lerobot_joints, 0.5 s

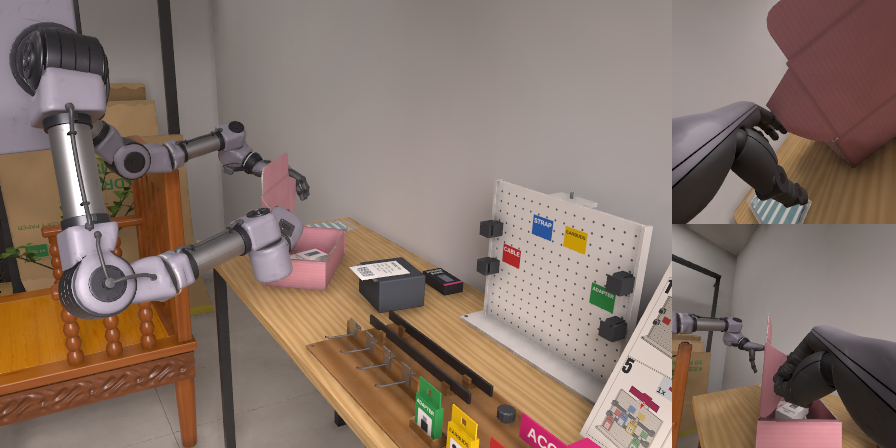R joints -11 25 112 106 -43 -46, 436 -147 156, 25 83 -50, 70 21 69, 0, tips 14 38 123, 20 48 125, 5 49 124, -11 51 122, -29 52 110. L joints 37 4 63 59 -68 -65, 676 139 120, 24 -37 -90, -50 74 -44, 81, tips 15 1 125, 25 -95 126, 5 -94 125, -15 -95 122, -38 -93 108. Torso joints 457. Base. Camera -214 -1241 588, 58 75 -31, 79 -61 0
{"right_j1.pos": -11.4, "right_j2.pos": 24.7, "right_j3.pos": 112.0, "right_j4.pos": 106.3, "right_j5.pos": -43.5, "right_j6.pos": -46.5, "right_grip.pos": 0, "right_thumb_x.pos": 14.1, "right_thumb_y.pos": 38.4, "right_thumb_z.pos": 123.5, "right_index_x.pos": 20.5, "right_index_y.pos": 48.2, "right_index_z.pos": 124.8, "right_middle_x.pos": 5.0, "right_middle_y.pos": 48.5, "right_middle_z.pos": 124.3, "right_ring_x.pos": -11.1, "right_ring_y.pos": 51.0, "right_ring_z.pos": 121.9, "right_little_x.pos": -29.1, "right_little_y.pos": 52.2, "right_little_z.pos": 109.5, "left_j1.pos": 37.4, "left_j2.pos": 4.3, "left_j3.pos": 62.6, "left_j4.pos": 58.6, "left_j5.pos": -67.6, "left_j6.pos": -64.6, "left_grip.pos": 84, "left_thumb_x.pos": 14.9, "left_thumb_y.pos": 0.8, "left_thumb_z.pos": 124.6, "left_index_x.pos": 24.9, "left_index_y.pos": -95.1, "left_index_z.pos": 125.6, "left_middle_x.pos": 5.0, "left_middle_y.pos": -94.5, "left_middle_z.pos": 125.4, "left_ring_x.pos": -15.1, "left_ring_y.pos": -94.7, "left_ring_z.pos": 121.7, "left_little_x.pos": -37.7, "left_little_y.pos": -93.0, "left_little_z.pos": 107.6, "t1.pos": 457.2, "forward.pos": 0.0, "left.pos": 0.0, "turn_left.pos": 0.0}

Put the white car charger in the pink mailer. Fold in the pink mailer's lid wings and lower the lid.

{"right_j1.pos": -15.8, "right_j2.pos": 20.4, "right_j3.pos": 122.0, "right_j4.pos": 89.5, "right_j5.pos": -44.1, "right_j6.pos": -54.0, "right_grip.pos": 1, "right_thumb_x.pos": 14.6, "right_thumb_y.pos": 42.3, "right_thumb_z.pos": 122.1, "right_index_x.pos": 20.5, "right_index_y.pos": 51.2, "right_index_z.pos": 124.8, "right_middle_x.pos": 5.0, "right_middle_y.pos": 49.4, "right_middle_z.pos": 125.3, "right_ring_x.pos": -10.7, "right_ring_y.pos": 51.9, "right_ring_z.pos": 121.9, "right_little_x.pos": -29.4, "right_little_y.pos": 52.2, "right_little_z.pos": 109.5, "left_j1.pos": 37.3, "left_j2.pos": 4.3, "left_j3.pos": 62.8, "left_j4.pos": 58.5, "left_j5.pos": -67.6, "left_j6.pos": -64.6, "left_grip.pos": 83, "left_thumb_x.pos": 14.9, "left_thumb_y.pos": 1.3, "left_thumb_z.pos": 124.5, "left_index_x.pos": 24.9, "left_index_y.pos": -94.1, "left_index_z.pos": 125.6, "left_middle_x.pos": 5.0, "left_middle_y.pos": -94.3, "left_middle_z.pos": 125.4, "left_ring_x.pos": -15.3, "left_ring_y.pos": -94.5, "left_ring_z.pos": 121.7, "left_little_x.pos": -37.6, "left_little_y.pos": -93.1, "left_little_z.pos": 107.8, "t1.pos": 457.1, "forward.pos": 0.1, "left.pos": 0.0, "turn_left.pos": 0.0}
